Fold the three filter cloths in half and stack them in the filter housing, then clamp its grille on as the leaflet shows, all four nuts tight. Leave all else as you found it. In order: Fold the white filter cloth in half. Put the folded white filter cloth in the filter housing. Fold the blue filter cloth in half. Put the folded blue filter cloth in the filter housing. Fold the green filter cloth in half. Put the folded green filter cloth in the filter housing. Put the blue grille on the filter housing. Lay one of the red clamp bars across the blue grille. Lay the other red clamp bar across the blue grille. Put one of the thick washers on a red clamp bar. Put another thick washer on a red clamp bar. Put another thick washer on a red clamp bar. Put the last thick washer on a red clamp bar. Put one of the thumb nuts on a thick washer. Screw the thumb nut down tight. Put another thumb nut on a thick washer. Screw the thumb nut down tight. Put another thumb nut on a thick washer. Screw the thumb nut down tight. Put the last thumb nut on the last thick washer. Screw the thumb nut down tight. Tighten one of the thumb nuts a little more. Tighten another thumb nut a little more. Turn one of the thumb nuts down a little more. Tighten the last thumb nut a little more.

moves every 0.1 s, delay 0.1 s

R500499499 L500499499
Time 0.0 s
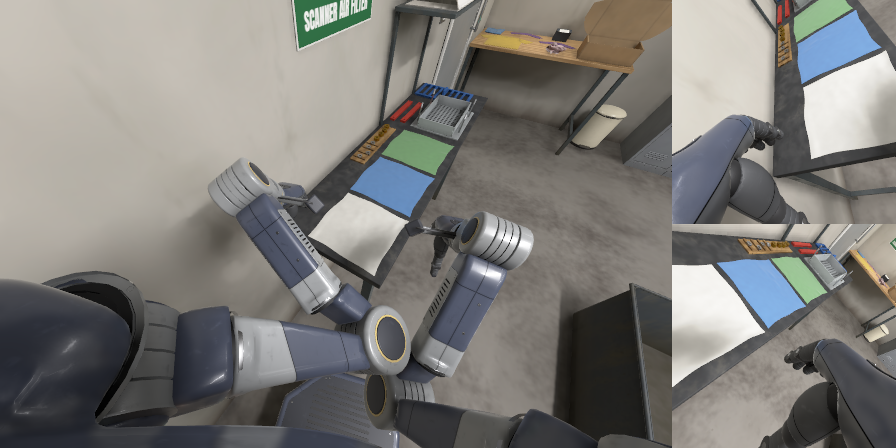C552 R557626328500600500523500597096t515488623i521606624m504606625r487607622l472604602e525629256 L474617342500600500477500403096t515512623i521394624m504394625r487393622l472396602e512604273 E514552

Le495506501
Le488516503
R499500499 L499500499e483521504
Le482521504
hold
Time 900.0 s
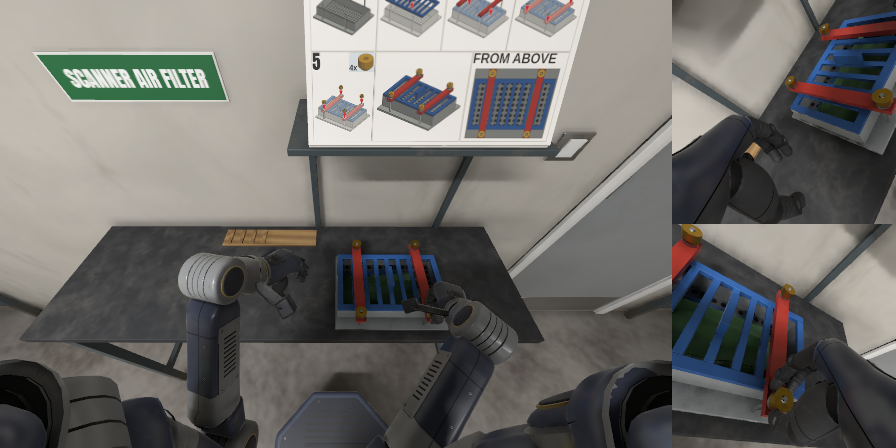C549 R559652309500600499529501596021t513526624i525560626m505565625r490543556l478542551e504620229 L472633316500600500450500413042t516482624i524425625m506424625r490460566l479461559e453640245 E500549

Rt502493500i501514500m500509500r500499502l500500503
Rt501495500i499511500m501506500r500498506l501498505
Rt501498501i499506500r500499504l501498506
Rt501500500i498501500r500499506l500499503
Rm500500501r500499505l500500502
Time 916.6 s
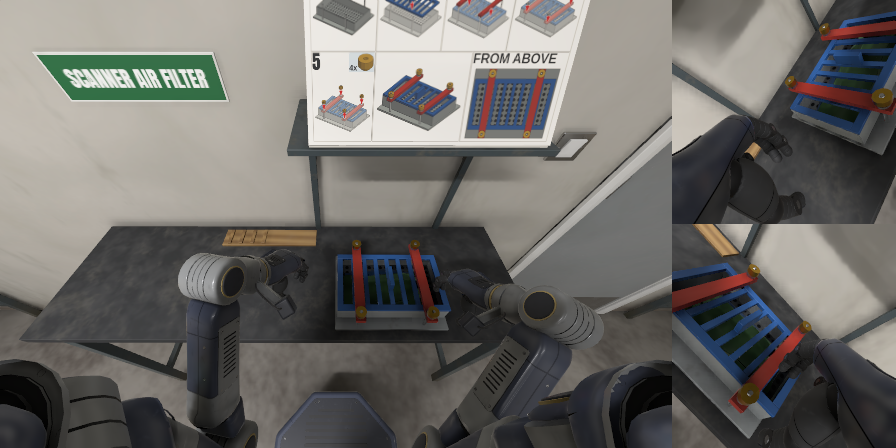C549 R568639309500600500471500596069t515505624i524589625m506589625r490541565l478539559e546639240 L472633315500600500450500413042t516482624i524425625m506424625r490460566l479461559e452640244 E500549

R523491500500490500500
R525491500500491500500
R526492501500492500500
R527493502500492500500
R527493502500492500500e537491502
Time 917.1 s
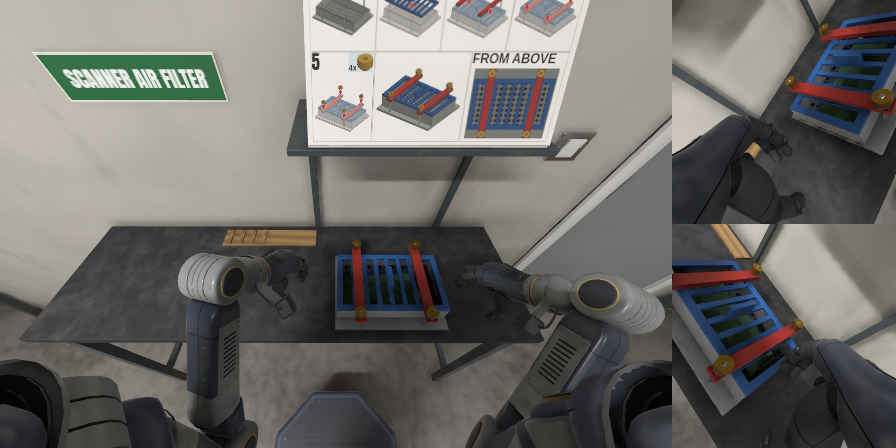C549 R582635311500600500455500589069t515505624i524589625m506589625r490541566l478539559e569638244 L472633315500600500450500413042t516482624i524425625m506424625r490460566l479461559e452640245 E500549

R526492502500493500500e534489501
R526492501500493500500e531489502
R526492501501493500500
R525493502501493500500
R515495501
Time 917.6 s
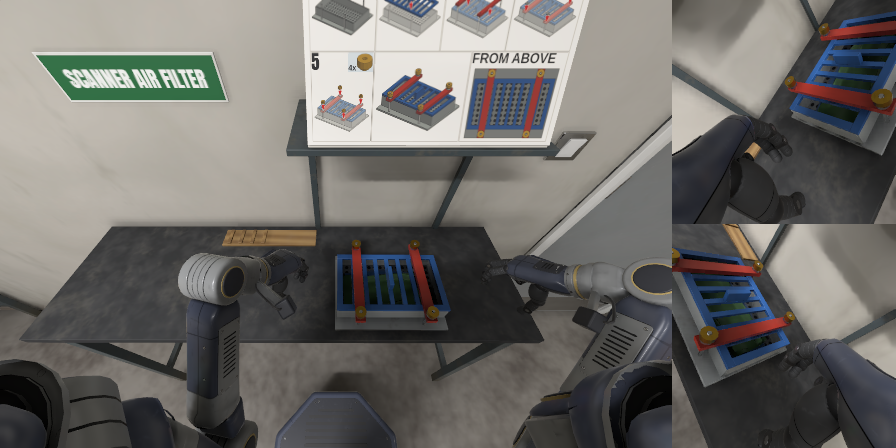C549 R595631312500600500444500583069t515505624i524589625m506589625r490541566l478539559e583633245 L472633315500600500450500413042t516482624i524425625m506424625r490460566l479461559e452640244 E500549

hold
hold
hold
hold
hold
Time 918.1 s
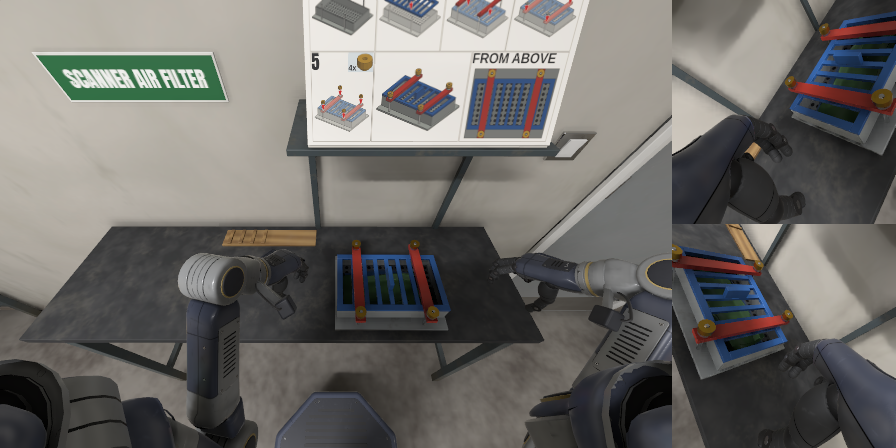C549 R597631312500600500442500582069t515505624i524589625m506589625r490541566l478539559e587631246 L472633315500600500450500413042t516482624i524425625m506424625r490460566l479461559e452640244 E500549

hold
hold
R498499499
hold
hold
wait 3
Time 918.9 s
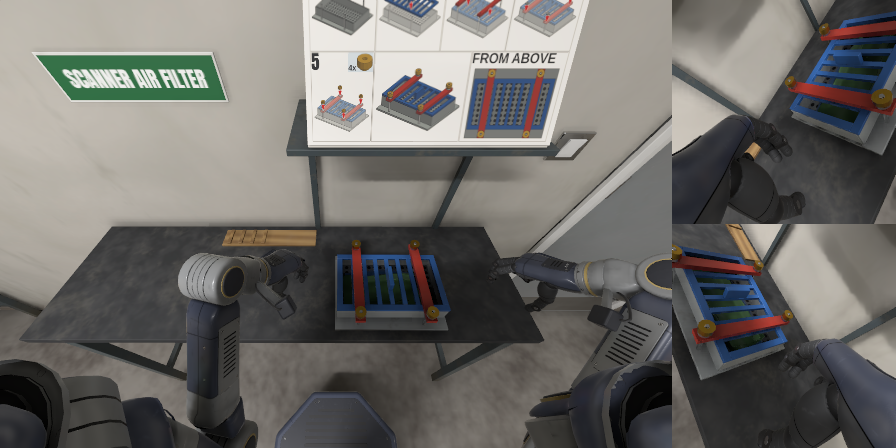C549 R597631312500600500442500582069t515505624i524589625m506589625r490541566l478539559e587631246 L472633315500600500450500413042t516482624i524425625m506424625r490460566l479461559e452640244 E500549

hold
hold
hold
hold
